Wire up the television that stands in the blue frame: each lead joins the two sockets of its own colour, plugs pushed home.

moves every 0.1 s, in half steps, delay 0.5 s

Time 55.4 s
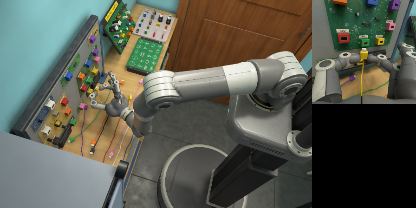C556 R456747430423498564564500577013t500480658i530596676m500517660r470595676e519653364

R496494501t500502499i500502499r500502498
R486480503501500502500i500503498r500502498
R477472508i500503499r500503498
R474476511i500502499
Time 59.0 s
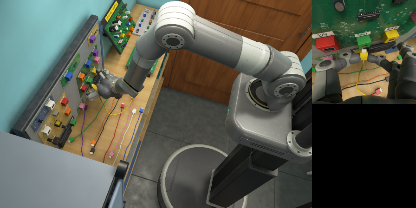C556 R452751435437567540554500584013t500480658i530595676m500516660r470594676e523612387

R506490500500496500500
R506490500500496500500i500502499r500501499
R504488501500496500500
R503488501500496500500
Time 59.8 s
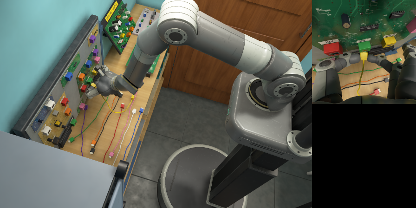C556 R452747435436567538552500586014t500480658i530606670m500517660r470606671e525609388

R499496503514496527500t500503498i500498501m500495497r500498501
R499496503516496532500t500504498i500495503m500494497r500496502
R497494503517498534500i500493504r500493504e479554495
R497492503517498534500t500505497i500493504m500493497r500492504
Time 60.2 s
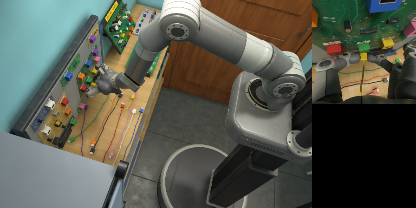C556 R452745435435567537549500587014t500480658i530607670m500517660r470607670e526606390

R497490503517496534500i500494503m500493497r500493504
R499488503516496532500t500506496i500495502r500495502
R499486503514496531500t500507496i500496502m500493497
R504488499508498521500i500497501r500498501
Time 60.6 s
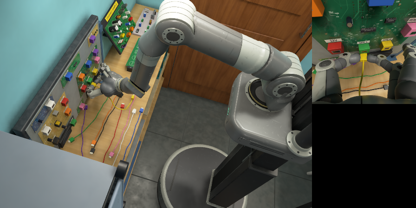C556 R452745435425553539546500589014t500479659i530606671m500517660r470605671e524613391

R511488496
hold
R509488497m500492496
R508488497501498502500
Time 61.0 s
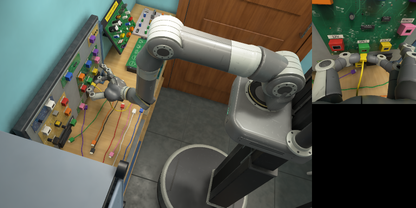C556 R451745436414527543544500590014t500479659i530598675m500516660r470597675e519629392

hold
hold
R505492496
R505498496
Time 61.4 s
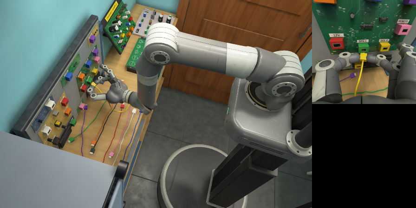C556 R452745436412518543544500590014t500478660i530595676m500515660r470595676e519635393

R506502498
R508508497
R508512497t500506497i500499500m500493497r500499500
R506512498t500504499i500501500m500495498r500501499
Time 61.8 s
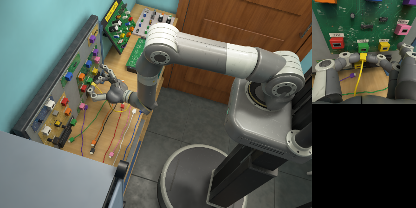C556 R452745436411518543544499590014t500478660i530595676m500515660r470595676e519635393

Ri500506498m500496498r500505497
Ri500509496m500495498r500509496
R502500499i500508496r500509496
Rt500503499i500506496r500507497
